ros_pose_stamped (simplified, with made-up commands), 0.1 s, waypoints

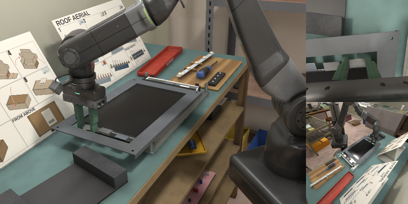R 308 496 61, -4 5 -100, 78 63 0, 34. Base. Camera -507 599 549, 83 -30 -47, -36 -93 -4
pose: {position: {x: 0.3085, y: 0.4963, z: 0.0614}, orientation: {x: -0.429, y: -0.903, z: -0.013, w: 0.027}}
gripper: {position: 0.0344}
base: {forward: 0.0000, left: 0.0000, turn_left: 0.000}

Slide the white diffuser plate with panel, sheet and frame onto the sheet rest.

pose: {position: {x: 0.2623, y: 0.5519, z: 0.0634}, orientation: {x: -0.425, y: -0.905, z: -0.004, w: 0.007}}
gripper: {position: 0.0244}
base: {forward: -0.0001, left: 0.0000, turn_left: 0.000}
